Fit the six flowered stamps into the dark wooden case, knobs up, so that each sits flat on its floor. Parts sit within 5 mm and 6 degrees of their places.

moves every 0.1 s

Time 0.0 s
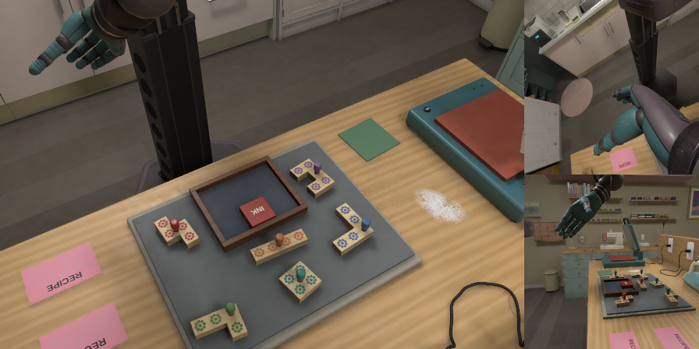C550 R425605394419554476500541591096t515488623i521606624m504606625r487607622l472604602e466512447

R500499501
Rm500498500
Ri498500500m500481499r500489501l500498501
Ri496500500m500456485r500458494l502476507
Ri495500500m502444462r502436467l506446496
Ri496500500m502457456r503447447l507438468
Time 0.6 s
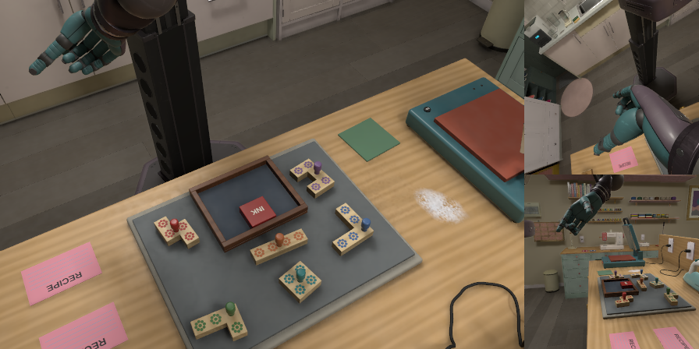C550 R425605393419554476500541591081t515488623i518606624m504563611r488565615l474579609e466512447

Rm502480467r502475452l504460454
Rl502486464
Rm500498493
Rt500501501i500498501m500500495r500500497l501501493
R500500501499501499500t500512501i500483501
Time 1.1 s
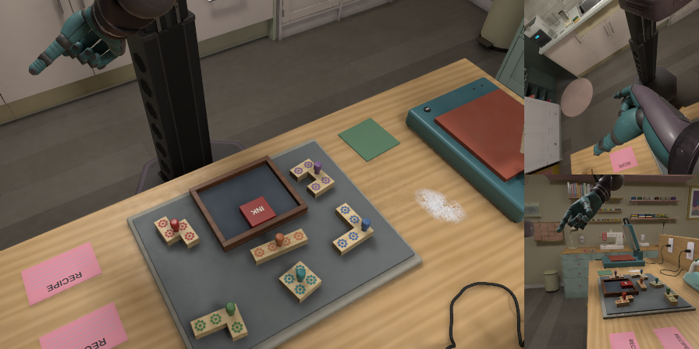C550 R425605393419554476500541591070t515488623i515604624m506543575r490540566l479539561e466512447

R502501501497502498500i500484501
R506502499493505496500t500514501i500487500
R511504498489508494500i500489500
R517506496486512492500t500505498i500487500
R523507495485514491500t500509499i500487500
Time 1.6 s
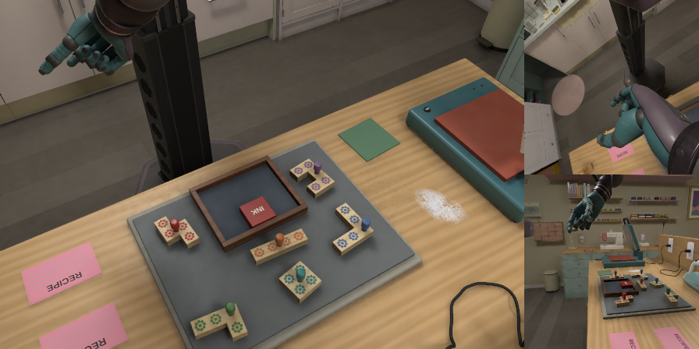C550 R430607392421557477513552585042t515505624i515579625m506543574r490540566l479539559e465511448

R529508492485516490500t500511500i500488500
R535509490486517489500t500512500i500489500
R540511489486518489500t500511500i500495500
R543512488487518489500t500510500i500495500
R546513487488518489500t500510500
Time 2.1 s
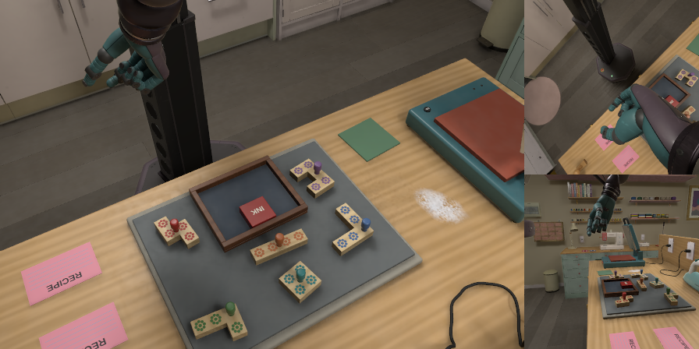C550 R446612388425565484541563566020t515521624i516568626m506543574r490540566l479539559e466512447

R547514487489519488500t500502500i500494499
R548515487490520488500t501515496i502481494m500500498r500501498l500500498
R547516487491520488500t500503499i500496499m500500501r500500501l500499500
R548517486492520489500t501517496i502487496m500500498r500500499l500500499
R547517486493521489500t499496502i498511503m500500501r500500501l500500501
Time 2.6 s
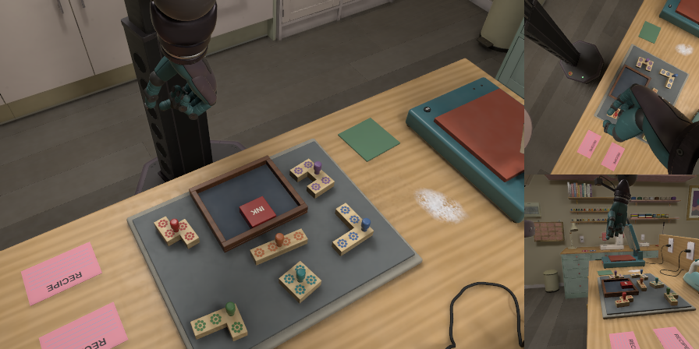C550 R467619382434575496567562541000t516535622i517555622m506543573r490540565l478539559e468517443

R547518486493521489500t500504500i500498500m500500499r500500499l501500500
R546518486494521488500t499492503i498511503m500500502r500500501l501500501
R546518486495521488500t500495501m500500501
R546519486496522488500
R547519486497522488500
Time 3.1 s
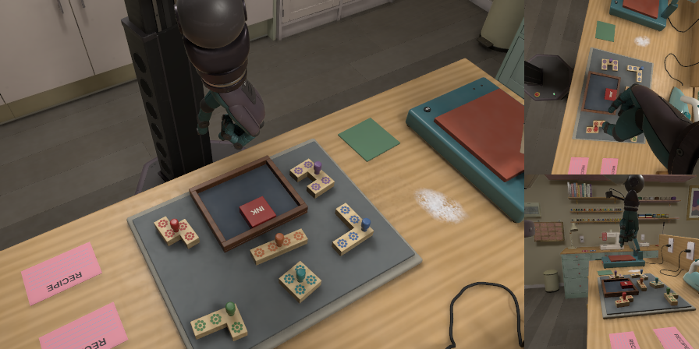C550 R487628376448585509585551512011t515528624i515565625m506544574r490540566l479539560e470524438

R547519486498522488500
R546518486499522489500
R545518487500522489500
R545518487500522489500
R546518486500522488500
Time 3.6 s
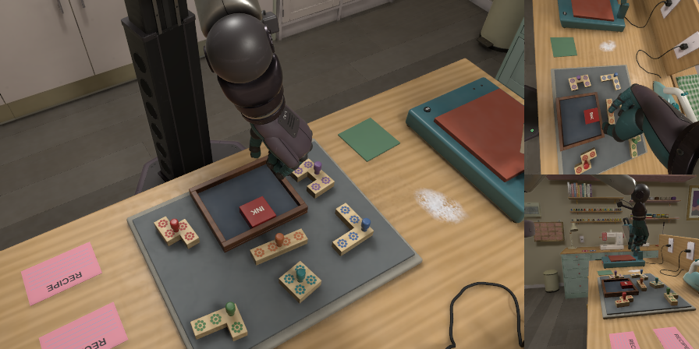C550 R508636370467592523591537483012t515528624i515565625m506544574r490540566l479539560e473533432

R546517486501522488500
R546517486502522488500
R545516487503522489500
R545515487503522489500
R544514487504522489500
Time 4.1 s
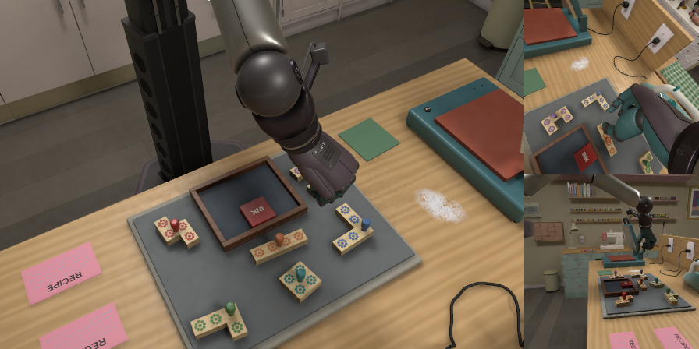C550 R528643364492594533586523455012t515528624i515565625m506544574r490540566l479539560e477544428

R541513488504522488500
R536512489505521488500
R531511491505521488500
R525510493506521489500
R520508494506520489500
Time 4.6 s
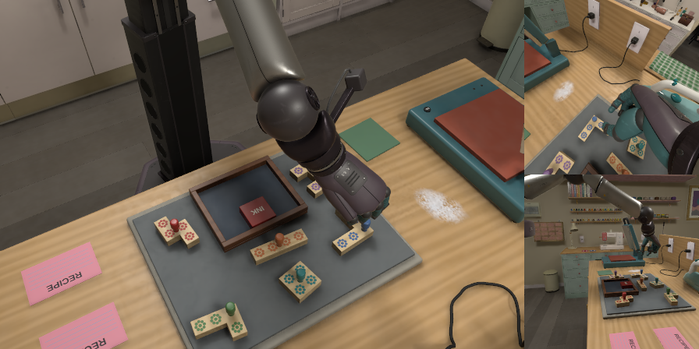C550 R543648360516591539573515433012t515528624i515565625m506544574r490540566l479539560e480553426

R514506496505517491500
R509504498504512493500
R505502499502507496500
hold
hold
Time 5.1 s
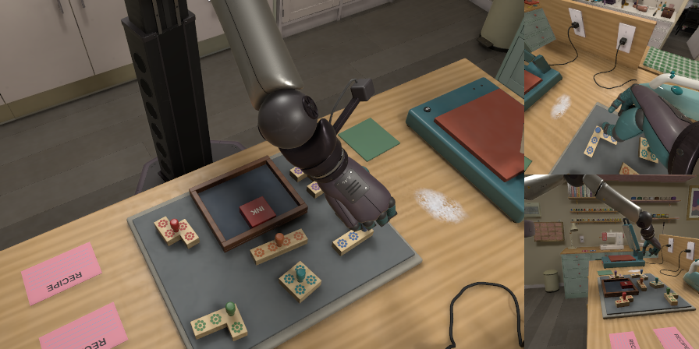C550 R548650359531586539562513423012t515527624i515565625m506544574r490540566l479539560e479556425

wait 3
R499499502
hold
R499498503
R499498502
hold
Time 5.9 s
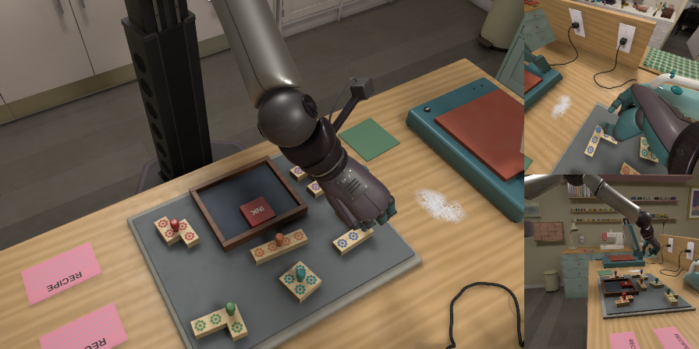C550 R548649359531586539562513423012t515527624i515565625m506544574r490540566l479539560e478555425

hold
R500500501
R500505502
R500512504
R500521506
R501528509
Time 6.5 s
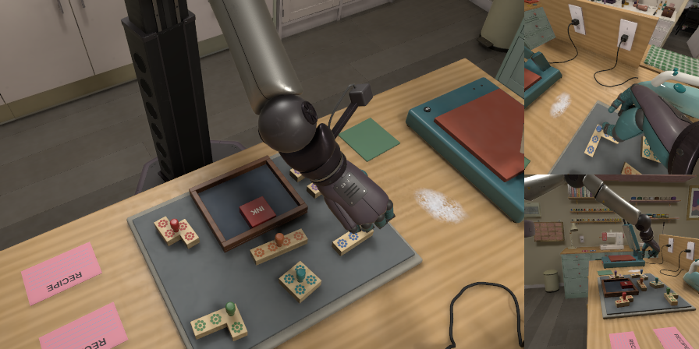C550 R548654360531586539562513423012t515527624i515565625m506544574r490540566l479539560e479557425

R502534512
R503537513500501500500
R502537514
R502534512
R501528509
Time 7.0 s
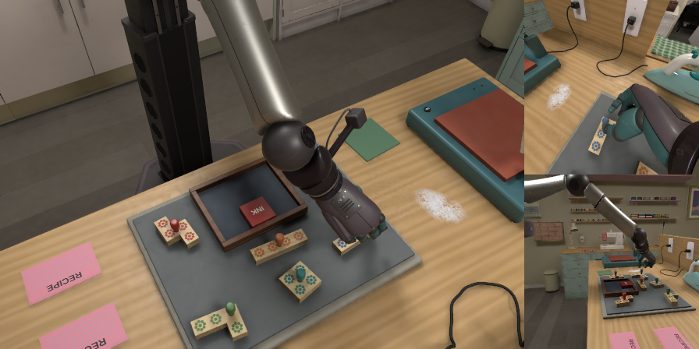C550 R549668364531586539561513422012t515527624i515565625m506544574r490540566l479539560e479565423

R501522506
R501513504
R500506503
hold
Rt500505500i500495500
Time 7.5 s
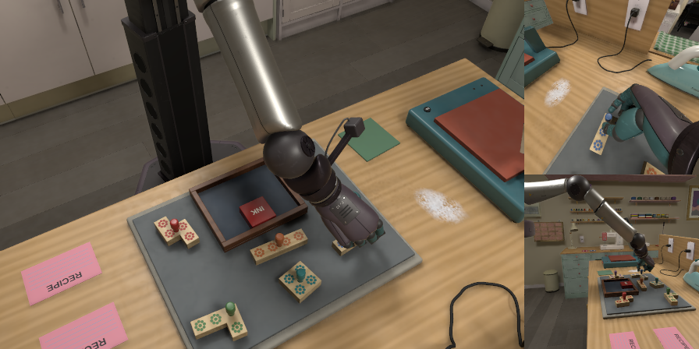C550 R549674366531586539561513422012t515528624i515565625m506544574r490540566l479539560e479570423

hold
hold
Rt500504500i501495500
Rt500504500i501495500
Rt500501499i500498499
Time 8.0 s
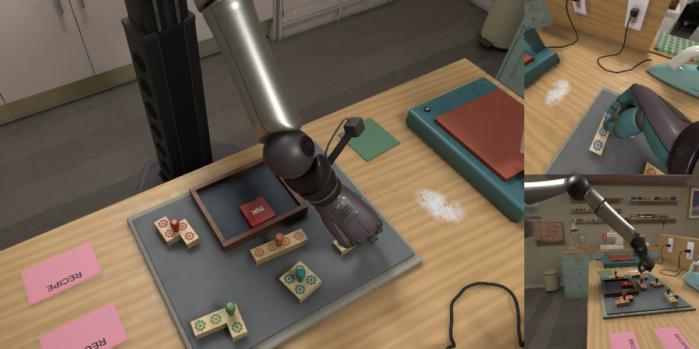C550 R549674366531586539561513422004t515532625i516559626m506543574r490540566l479539560e479570423

Rt500505498i500494498m500500498r500500499l500500499
Rt501509497i501492497m500500497r500500497l500500497
R499498501l501500497
R499494501i501492497m500500497r500500497
R499490501t501509498m500500497r500500497l501501497
R500484501m500500497
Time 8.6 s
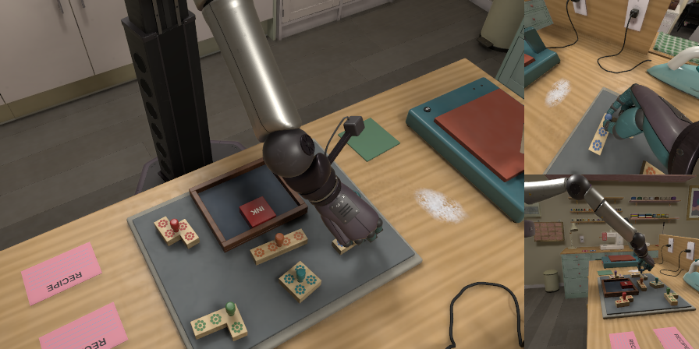C550 R549673366531586539561513422003t515533624i516558625m506544570r490540562l479539556e478569423

R500481501m500500497r500500497
R500485501m500500497r500501497l500500498
R499491501
Rm500500497r500501497l500500498
hold
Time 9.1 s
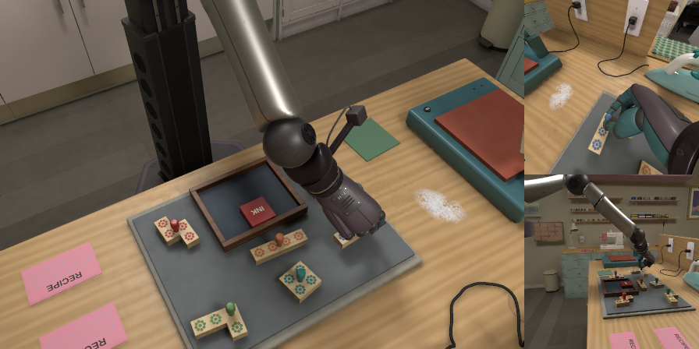C550 R549668366531586539561513422003t515533624i516559625m506544567r490541559l479540553e478564423

hold
R499498501500503500500m500501497r500501499l500501499
R498498502500507500500
R496497503500514500500
R494497503500519500500r499501499l500501499
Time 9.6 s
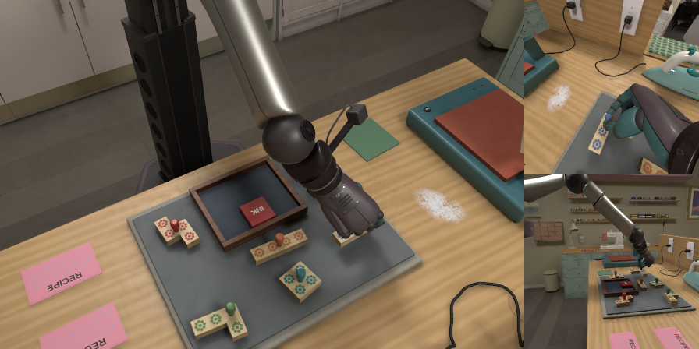C550 R549668366534586537556513418004t515533624i516559625m506545563r490542557l478541551e477562423

R492496504500523501500
R491496504500524501500
R489495505500525501500
R488495506500525501500
R486494506500525501500
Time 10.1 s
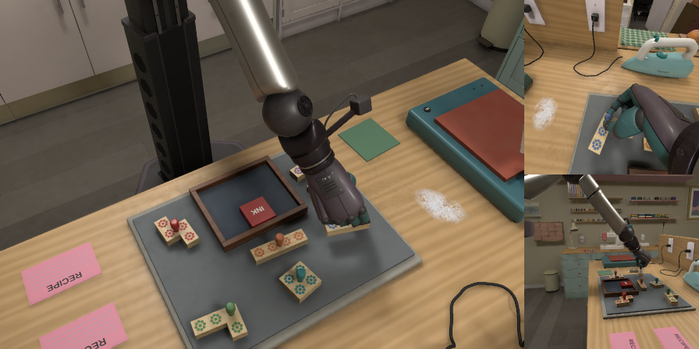C550 R546666367544587523524514404004t515533624i516559625m506545563r490542556l478542551e474553425

R485494507500525501500
R483494507500525500500e485491500
R482494507500524500500
R479495508500524501500
R478495508500524501500
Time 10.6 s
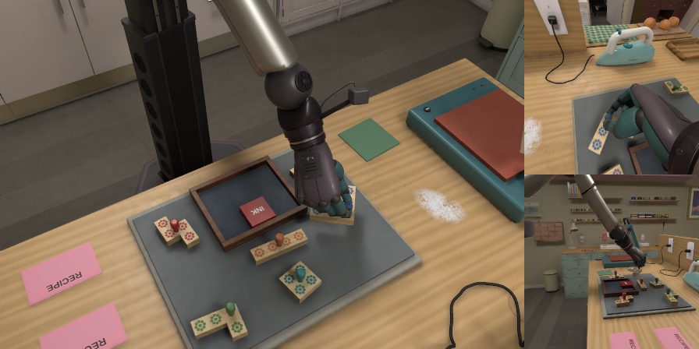C550 R540664368549587508491514401004t515533624i516559625m506545563r490542556l478542551e469548425

R478495509500525501500
R476494509500525501500
R474494509500525501500
R473495509500525500500e498493502
R473495509500525500500e497496501
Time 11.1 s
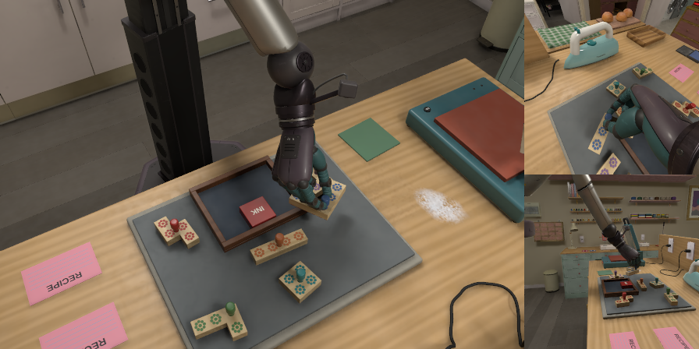C550 R530662371548587490456513411004t515533624i516559625m506545563r490542556l478542551e468544426

R472495510500525500500e497496501
R472496510501524501500e500495502
R473496510501524501500
R473496509501524501500
R473496509500525500500
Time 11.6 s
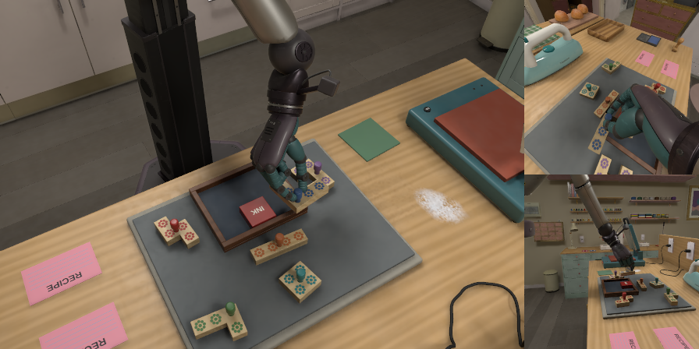C550 R517661374540588473425514435004t515533624i516559625m506545563r490542556l478542551e467542427

R473496509500525500500
R473497509500525500500
R473498509501525501500
R472499509501525501500
R473499509501525500500
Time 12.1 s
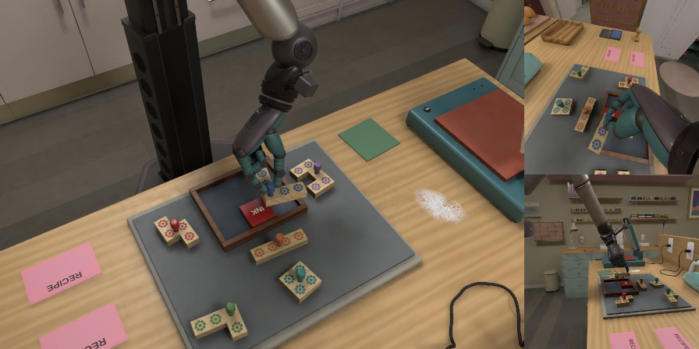C550 R505660377527588461407514467004t515533624i516559625m506545563r490542556l478542551e467542427

R473499509500525500500
R474499508500525500500
R476500507501525500500
R478501506501525500500
R479502506501525500500
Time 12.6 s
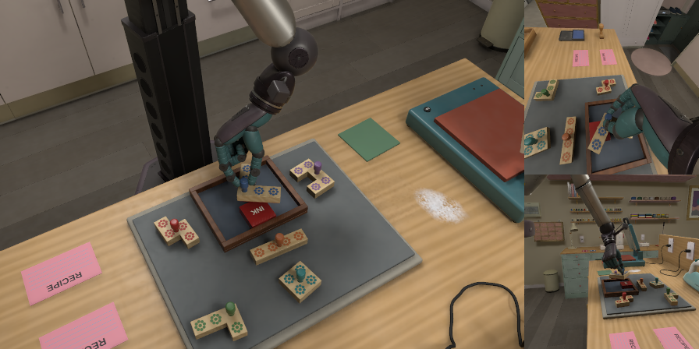C550 R495660380513588455401514499004t515533624i516559625m506545563r490542556l478542551e466543426

R480502506500525500500e494512495
R482503506500525500500
R484503505500524500500
R486505505501524500500
R487505504501524500500
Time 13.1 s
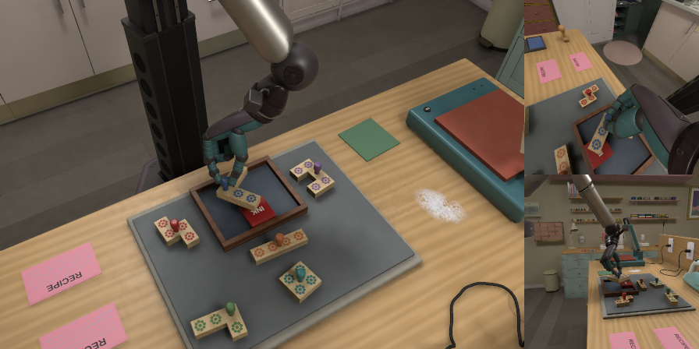C550 R486661382496588453407514534004t515533624i516559625m506545563r490542556l478542551e464548424

R489506504500525500500
R490507503500525499500t502509497i501492498r500501500
R492508503500525499500
R493508502500525499500
R495507501500524500500
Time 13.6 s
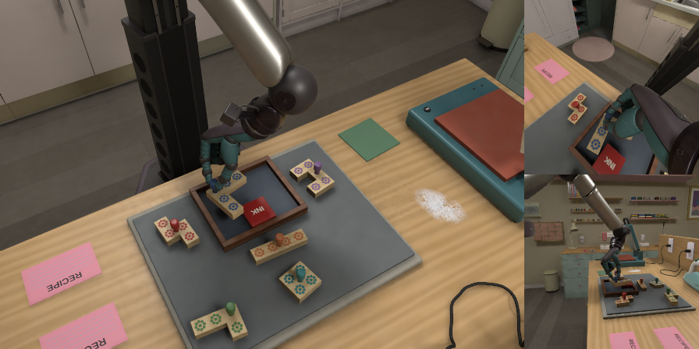C550 R481665383479589459428514568003t516534624i516560626m506545562r490543556l478542551e463555423

R496506501500519500500
R498505501500514500500
R499503501500508500500
hold
hold
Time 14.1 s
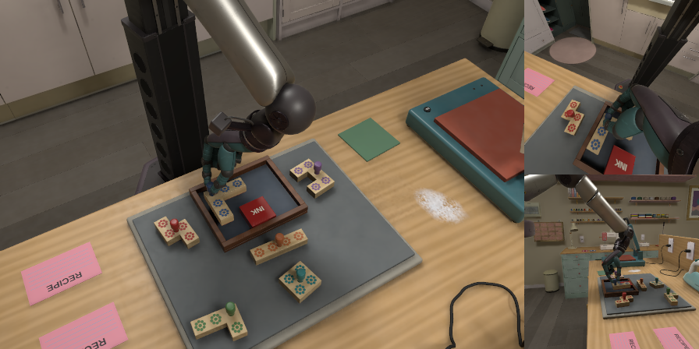C550 R480667383471589464444514581003t516534624i516560626m506545562r490543556l478542551e463560422

hold
hold
R499499501504498502500
R498499501508496503500
R498502501508497503500t500507498i502490497
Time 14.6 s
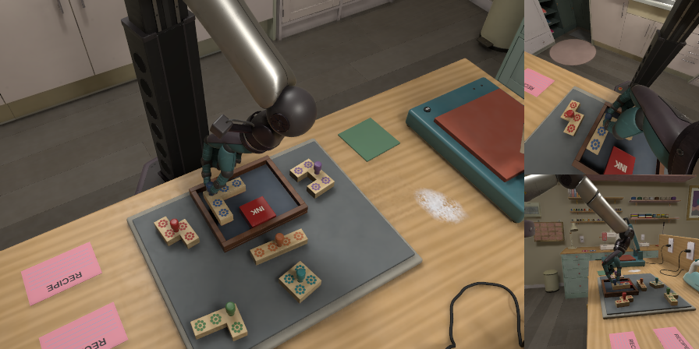C550 R480667383470590467442510581003t516534624i516560626m506545562r490543556l478542551e464561421

R499504500
R499506501
R499505501
R498505500
R498505499
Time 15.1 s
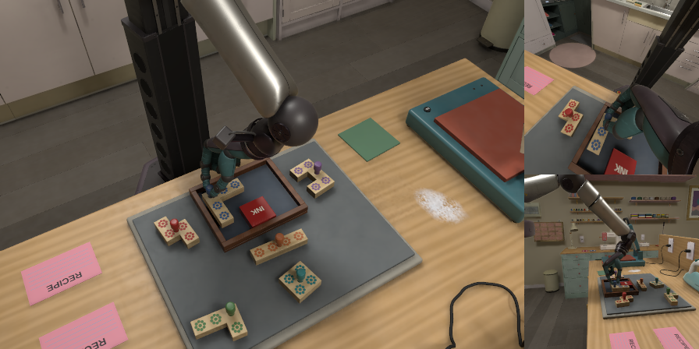C550 R479670383469590471441506580003t516533624i516559626m506545562r490543556l478542551e465565421

R498506499
R498506500500501500500
hold
hold
hold
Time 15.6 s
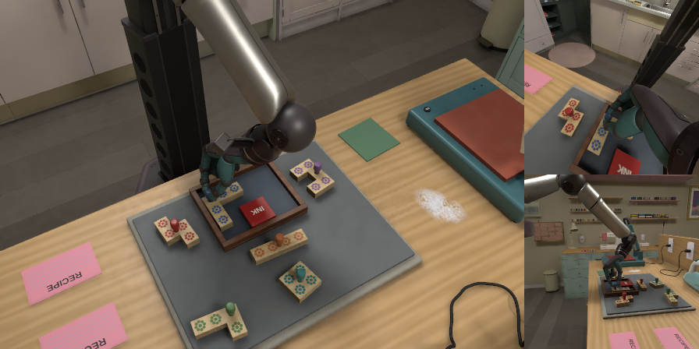C550 R479672383469590471442506581003t516533624i516559626m506545562r490543556l478542551e466567421

Rt500506499i500493498
Rt500502499i500498499
Rt500499500i500501500
Rt500497500i500503500
Rt500495500i500505500
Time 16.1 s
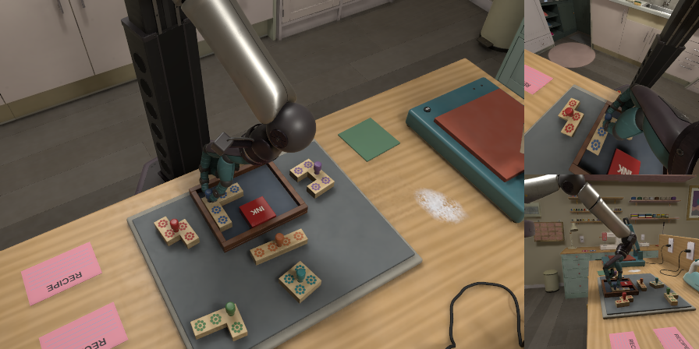C550 R479672383469590471442506581006t516532624i516561626m506545562r490543556l478542551e465567421

hold
Rt500498500i500504500m500500502r500499502l500499501
Rm500499507r500498506l501498505
Ri499501500m500499505r500499504l500498504
R497497499500498501500m500499508r500498506l501499506
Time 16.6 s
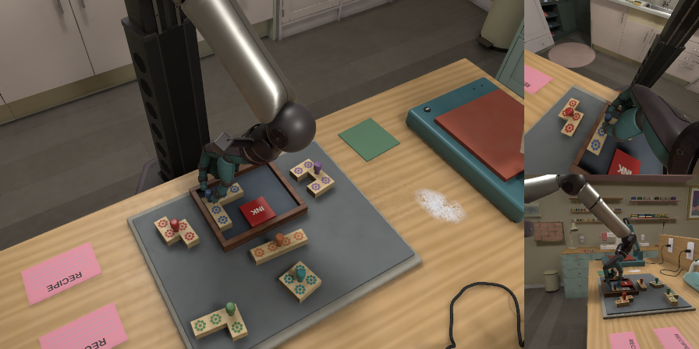C550 R479672383469590471442506581012t516528624i516566626m506544568r490541560l478540554e465567421

R494494496500495501500r500499505
R488490490500489502500m500500505l501499504
R483488484500484502500l500500502
R477488478500480503500m500500502r500500501
R474490474500477503500r500500501l500500501
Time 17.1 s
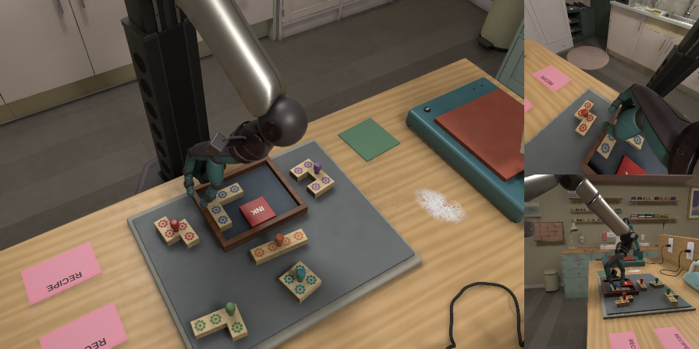C550 R473668376472590465427503568011t516528624i515566626m507543574r490540565l478539559e464563421

R474492475501477503500
R476495478501479503500
R482497483500484502500
R488500489500489502500
R493500494500494501500
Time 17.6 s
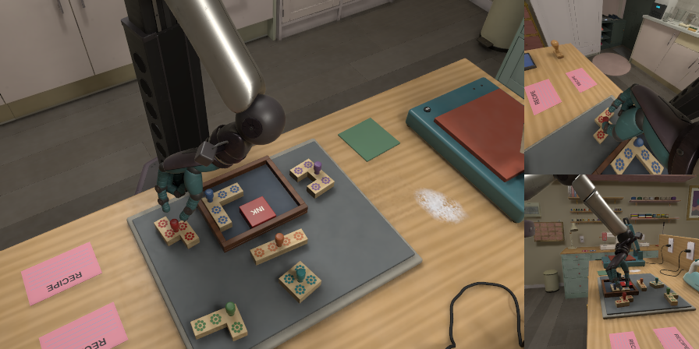C550 R465667368479589460412500548011t516528624i515566626m507543574r490540566l478539560e460559422

hold
hold
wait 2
R500503502
R499508502
R499515501
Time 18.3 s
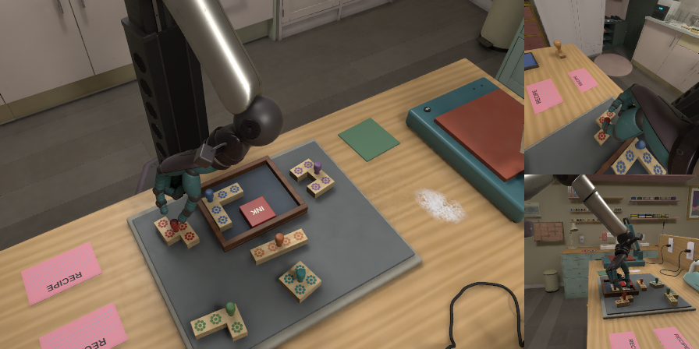C550 R464668367479589460411500546011t516528624i515566626m507543574r490540566l478539560e460559422

R498518501
R498518501
R498514502499500500500
R498509502
R499503501
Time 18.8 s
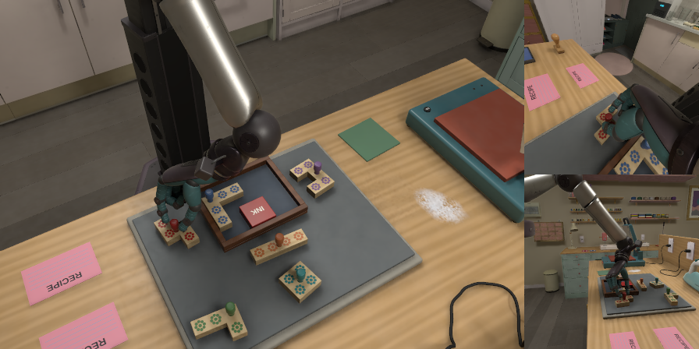C550 R463675367479589459411500546011t516528624i515566626m507543574r490540566l478539560e461564421

hold
Rt499504500i500494500
hold
Ri501494500
Rt500503500i501493499
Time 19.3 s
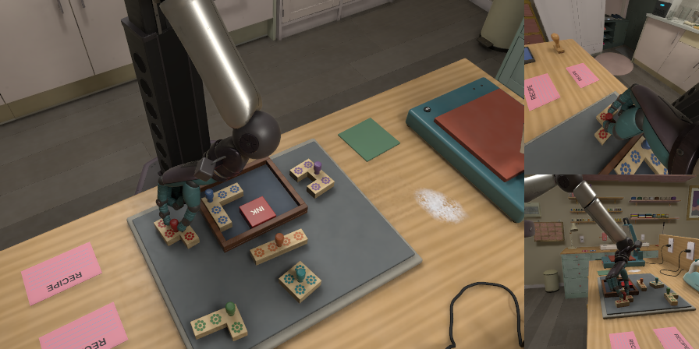C550 R463675367479589459411500546005t515531624i515561626m507543574r490540566l478539560e461565421

Rt500504500i501494500
Rt500501500i500497499
Rt501506498i501494498m500500498r500500498l501500499
Rt501509497i501491496m500500497r500500497l501500497
hold
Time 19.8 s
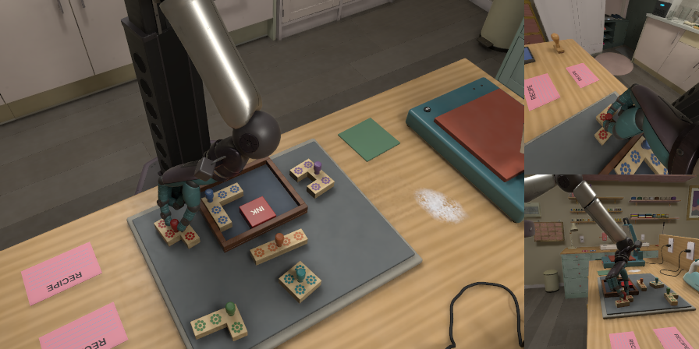C550 R463675367479589459411500546004t515532624i516558626m507544573r490540565l479539559e461565421

R500495501t501510497i502490497m500500497r500500497
R500490501m500500497r500500497l501500497
R500484501m500500497
R499481501m500500497r500500497
R499485501m500500497r500501497l500500498
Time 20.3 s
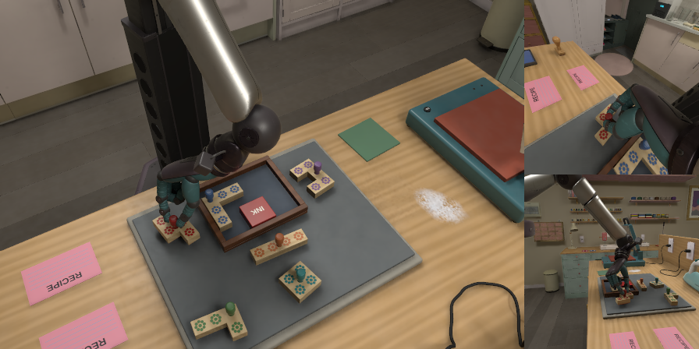C550 R463672367479589459411500546003t515533624i516558626m507544569r490540561l479539555e460561421

hold
Rm500500497r500501497l500501498
hold
hold
R501495503500497500500m500501498r500501499l500501499
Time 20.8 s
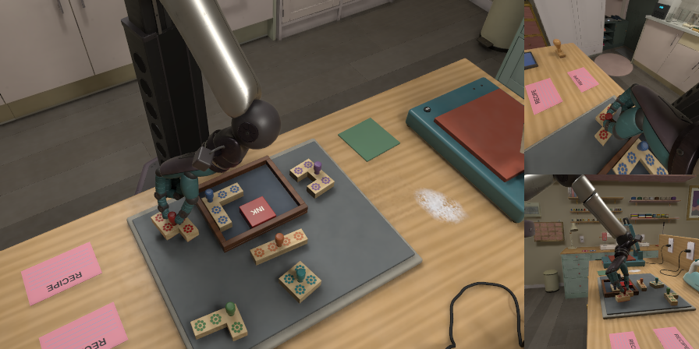C550 R463669367479589459411500546003t515533624i516558626m507544565r490541557l479540552e460560421

R502491504500494500500
R505486505500487500500
R507482507500482500500r499501499l500501499
R511479510500478500500
R514477513500476500500
